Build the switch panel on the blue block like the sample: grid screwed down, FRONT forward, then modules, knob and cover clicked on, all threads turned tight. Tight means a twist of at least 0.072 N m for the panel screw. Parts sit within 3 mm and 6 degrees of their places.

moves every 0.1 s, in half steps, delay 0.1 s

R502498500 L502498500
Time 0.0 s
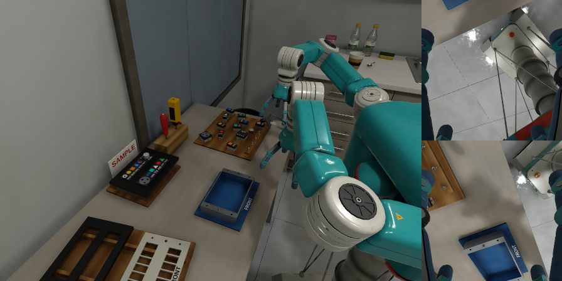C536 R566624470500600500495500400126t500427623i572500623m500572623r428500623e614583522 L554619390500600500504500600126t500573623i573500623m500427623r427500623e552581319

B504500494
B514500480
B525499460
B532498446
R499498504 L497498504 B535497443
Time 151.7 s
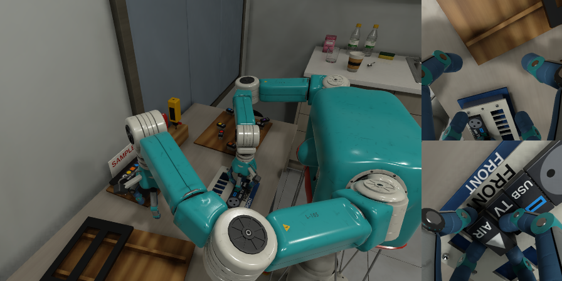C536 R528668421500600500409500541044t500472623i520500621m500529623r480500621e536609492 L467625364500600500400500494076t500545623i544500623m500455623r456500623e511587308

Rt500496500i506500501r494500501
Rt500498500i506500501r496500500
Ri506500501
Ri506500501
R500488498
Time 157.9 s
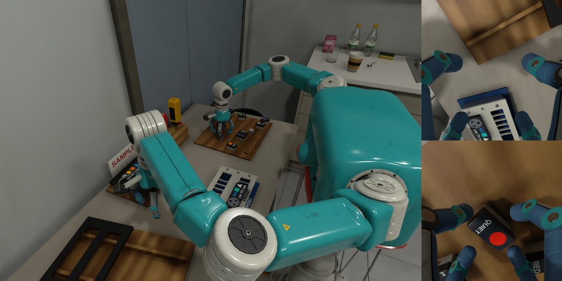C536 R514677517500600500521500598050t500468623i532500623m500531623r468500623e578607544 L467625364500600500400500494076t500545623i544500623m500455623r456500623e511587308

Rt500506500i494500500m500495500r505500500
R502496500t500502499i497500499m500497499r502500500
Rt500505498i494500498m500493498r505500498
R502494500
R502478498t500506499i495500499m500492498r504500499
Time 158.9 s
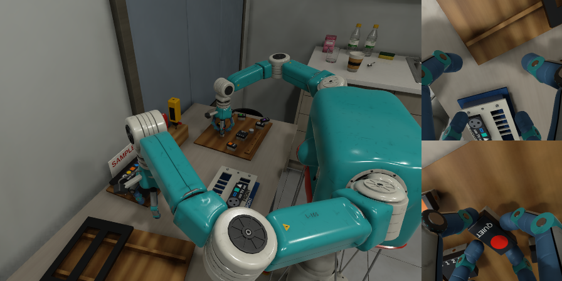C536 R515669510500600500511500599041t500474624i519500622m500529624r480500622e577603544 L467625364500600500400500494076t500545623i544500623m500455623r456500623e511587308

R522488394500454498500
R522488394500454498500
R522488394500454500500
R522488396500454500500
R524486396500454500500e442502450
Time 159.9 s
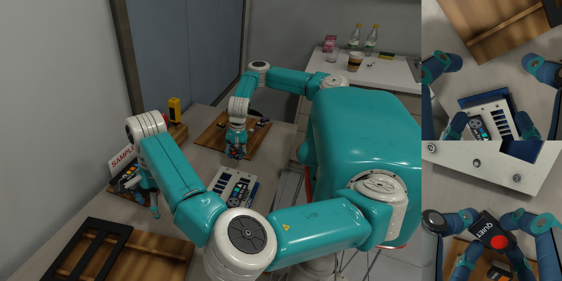C536 R526662451500600500430500571041t500474624i519500622m500529624r480500622e547605516 L467625364500600500400500494076t500545623i544500623m500455623r456500623e511587308

R521488400500458500500
R520488408500462500500
R516494430500470500500
R512500455500480500500
R505504481
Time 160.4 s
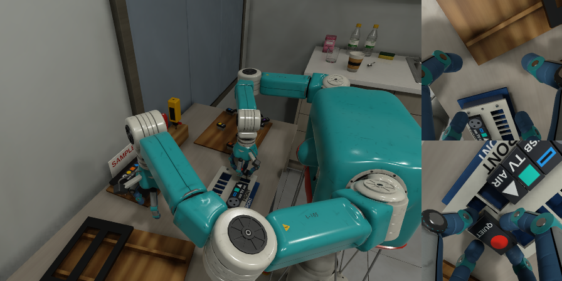C536 R530660428500600500410500544041t500474624i519500622m500529624r480500622e538605498 L467625363500600500400500494076t500545623i544500623m500455623r456500623e511587308

R501506494
R500506498498500500500
R502506500
hold
hold
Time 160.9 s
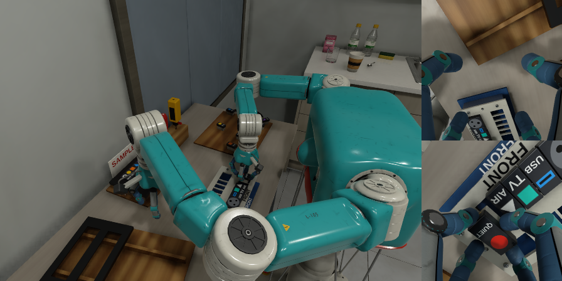C536 R530662426500600499409500541041t500474624i519500622m500529624r480500622e538606498 L467625364500600500400500494076t500545623i544500623m500455623r456500623e511587308

hold
R503502496
R505508495
R505516497
R502518498
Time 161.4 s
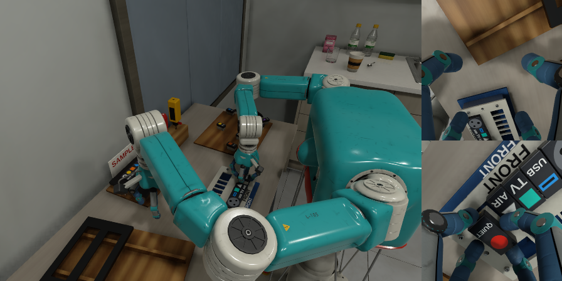C536 R530664426500600499409500541041t500474624i519500622m500529624r480500622e538607497 L467625364500600500400500494076t500545623i544500623m500455623r456500623e511587308

R502516500
R502512500
R502508500
hold
hold
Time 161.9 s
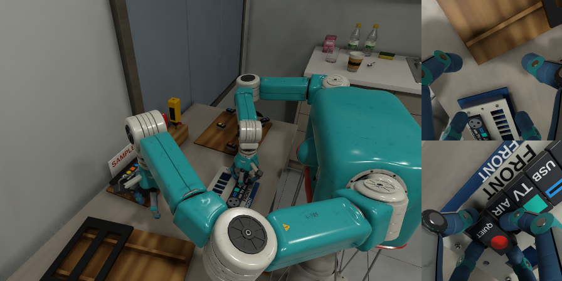C536 R531668426500600499409500541041t500474624i519500622m500529624r480500622e538609497 L467625364500600500400500494076t500545623i544500623m500455623r456500623e511587308

R502500500t500506498i498500499m500489497r502500499
R500504500502500500500i497500498r504500498
Rt500502499i499500499m500496499r501500499
Rt500499500i502500501m500501500r498500501
Rt500498500i504500501m500503500r495500501
Rt500497500i505500501m500504500r494500501
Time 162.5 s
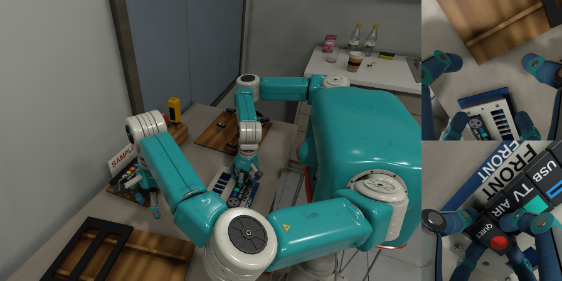C536 R530668426500600500409500541044t500473624i519500621m500530624r480500621e538610497 L467625364500600500400500494076t500545623i544500623m500455623r456500623e511587308

R502498498t500496500i506500501m500505500r494500501
Rt500496500i511500502m500503500r492500501
Ri513500502m500499500r493500501
Ri514500502
Ri512500502r497500501
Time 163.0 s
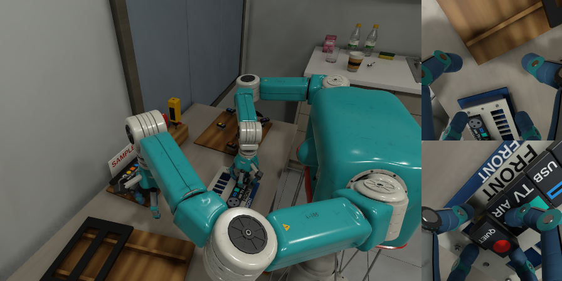C536 R531668426500600500409500541051t500468624i528500622m500532624r471500622e538610497 L467625364500600500400500494076t500545623i544500623m500455623r456500623e511587308

Rt500501500i511500502
R502490500
R502480500t500501499i509500502r499500500
R500474500i501500500
R498476502t500505500i496500500m500495500r504500500
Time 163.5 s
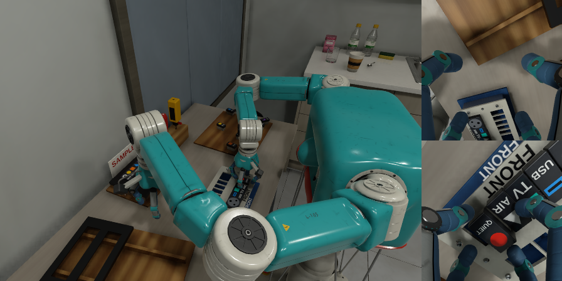C536 R531666426500600500409500541049t500469623i538500624m500532624r469500623e538609497 L467625364500600500400500494076t500545623i544500623m500455623r456500623e511587308

R500484502t500512500i487500499m500487499r512500500
Rt500512500i487500500m500487500
Rt500506500i487500500m500494500r507500500
Rt500504500i489500500m500495500r505500500
Rt500508496i489500495m500488494r512500495
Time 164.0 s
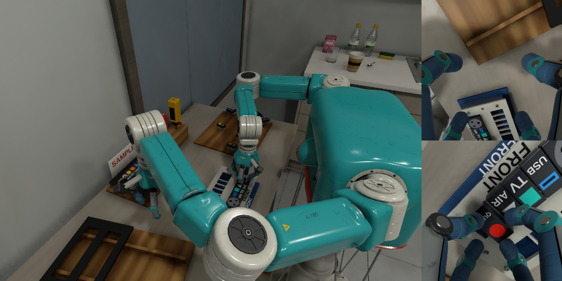C536 R530663426500600500409500542026t500481623i522500624m500520624r480500623e538607497 L467625364500600500400500494076t500545623i544500623m500455623r456500623e511587308

Rt500502500i496500500m500497500r503500500
Rt500505498i492500497m500493497r507500497
R502500500t500510495i484500492m500486492r514500492
R502508500t500497501i501500501m500503501r497500501
R502520500m500508504
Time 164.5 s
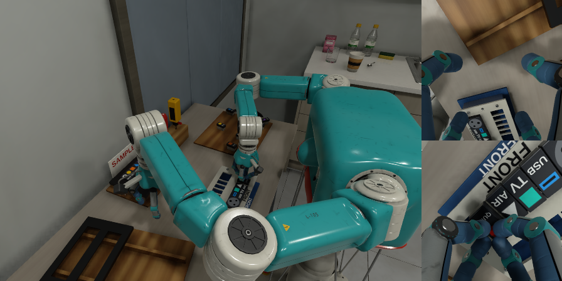C536 R530664426500600500409500541005t500490620i509500619m500508618r492500618e538607497 L467625364500600500400500494076t500545623i544500623m500455623r456500623e511587308

R500526500r491500505
R500528500t500496502
R500530500498500502500i504500502m500506503
R502534500494500501500t500497502i505500502
R500530500489500502500t500495503m500507503
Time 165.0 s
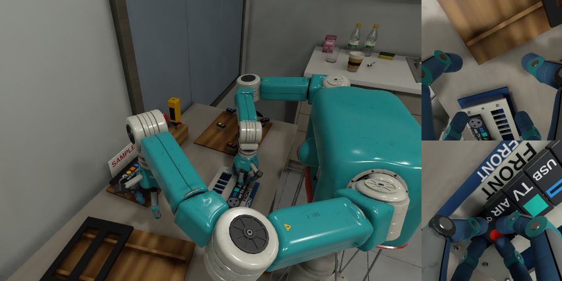C536 R530669426499600498409500541015t500486621i514500621m500514621r483500623e538610498 L468625364500600500400500494076t500545623i544500623m500455623r456500623e511587308

R500532500487500504500i505500503
Rt500493504i506500503m500507504
R498528500498500502500t500488505i511500503m500512504r496500500
R498514500t500486505i512500503m500513505
R500498502500502500500t500483505i514500503m500516505r495500500
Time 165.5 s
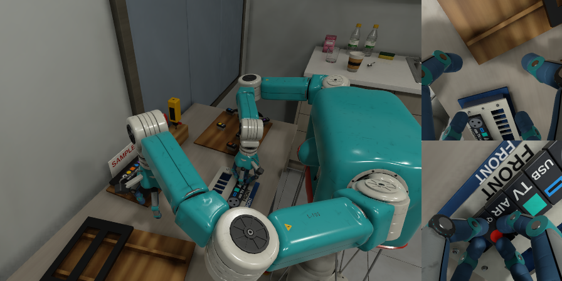C536 R530668426496600492409500541016t500486621i518500622m500515621r481500623e540611502 L468625364500600500400500494076t500545623i544500623m500455623r456500623e511587308

R502480514500510498500t500473504i522500502m500526504r488500500
R507468534500522498500t500471502i516500500m500529501r487500500
R507474566500542498500t500490499i506500499m500513499
R510490595498558498500t500504498i499500499m500499498
R510500607499564496500t500509499i497500499m500492499
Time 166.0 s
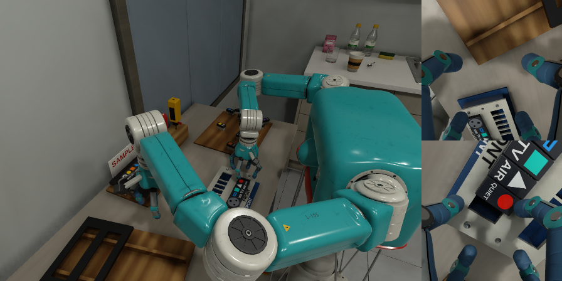C536 R531664437497600493421502561070t500458624i536500624m500542624r468500623e542609508 L467625363500600500400500494076t500545623i544500623m500455623r456500623e511587308

R511502605499564496500m500493499
R513502606501566494500
R513502606501566494500
R510502607501566496500
R511502605500564498500
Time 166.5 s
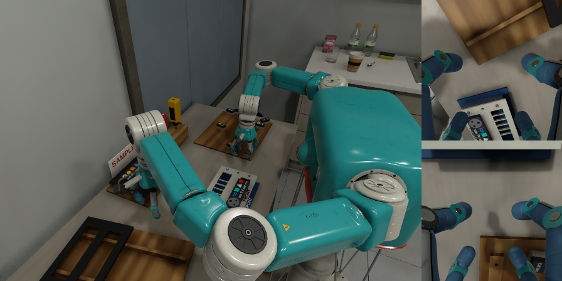C536 R534665468497600494475505597054t500466623i534500623m500534623r467500623e565607536 L467625364500600500400500494076t500545623i544500623m500455623r456500623e511587308

R510502607501566496500
R511502605499564496500
R511504603499564496500e586470541
R511504605501566496500
R511502603501564496500
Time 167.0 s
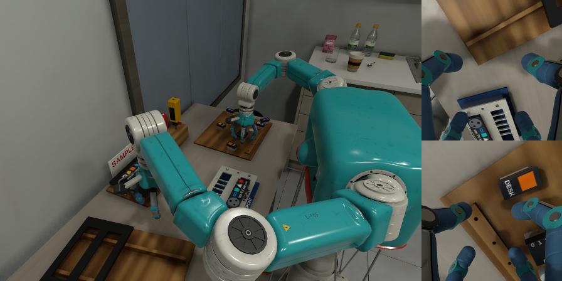C536 R537667494498600496530505595054t500466623i534500623m500534623r467500623e585602547 L467625364500600500400500494076t500545623i544500623m500455623r456500623e511587308

R510502607500564498500
R511502605502564498500
R511502605502566498500
R511502605500566498500
R511502605500566498500
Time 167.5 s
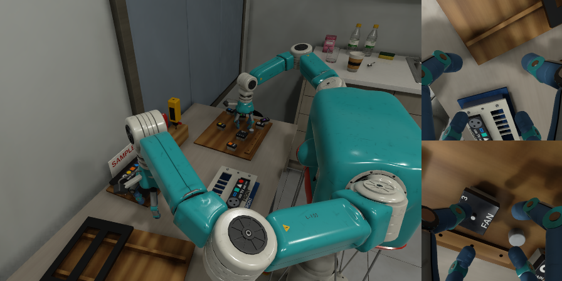C536 R540668526499600498583502556054t500466623i534500623m500534623r467500623e605594551 L467625364500600500400500494076t500545623i544500623m500455623r456500623e511587308

R511502605502564498500
R509504605502564498500
R509504601500562498500
R509502591500556498500
R507506566502540498500
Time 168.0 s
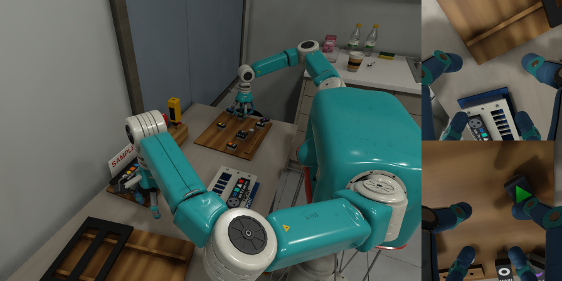C536 R543669554500600499600500501054t500466623i534500623m500534623r467500623e611593551 L467625364500600500400500494076t500545623i544500623m500455623r456500623e511587308

R504510537502524500500
R501508516
hold
hold
R502498498
hold
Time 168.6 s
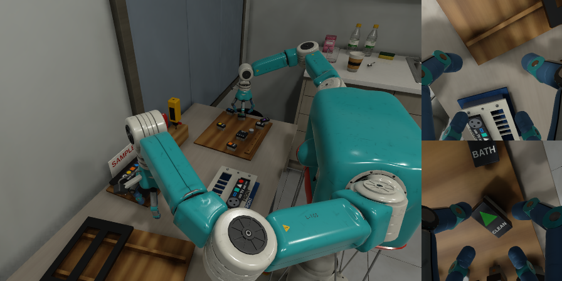C536 R543671559500600500600500491054t500466623i534500623m500534623r467500623e611594551 L467625364500600500400500494076t500545623i544500623m500455623r456500623e511587308

hold
R500508500t500501500i499500500m500499500r501500500e490500500
R500520502
R498524502
R500524500
hold
